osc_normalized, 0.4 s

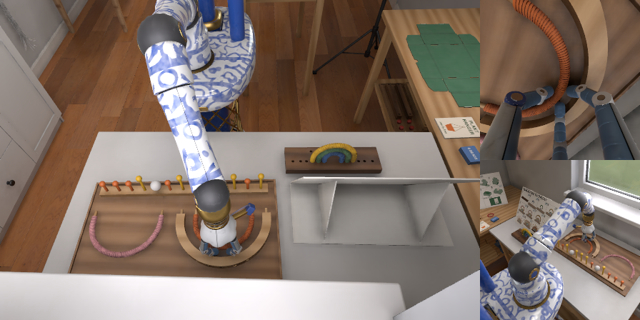R 632 133 25, 6 0 -100, 100 5 6, 24, tips 0 -20 147, 18 10 147, -17 10 147. Base. Camera 939 229 836, -59 -6 -81, -4 100 -4

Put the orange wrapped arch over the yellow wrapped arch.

[0.001, 0.001, -0.014, 0.000, 0.000, 0.000, 0.65, 0.000, 0.000, 0.000, 0.000, 0.000, 0.000, 0.000, 0.000, 0.000, 0.000, 0.000, 0.000]
